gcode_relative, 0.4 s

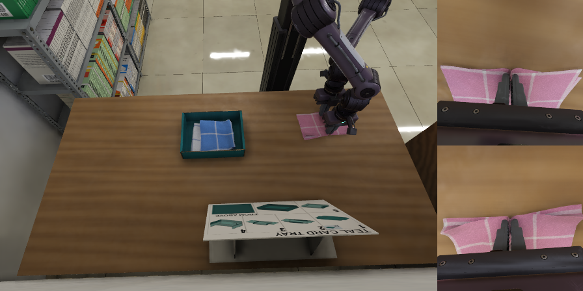R 463 12 14, -3 0 -100, -5 -100 0, 4. L 370 15 15, 18 -1 -98, 6 100 0, 3. Base. Camera 907 -510 871, -47 5 -88, 15 99 -2

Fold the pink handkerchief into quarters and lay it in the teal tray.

T1 G91 G1 X0.4 Y-0.7 Z11.6 A0.1 B0.4 C0.1 S3.5
T2 G91 G1 X0.5 Y0.2 Z10.8
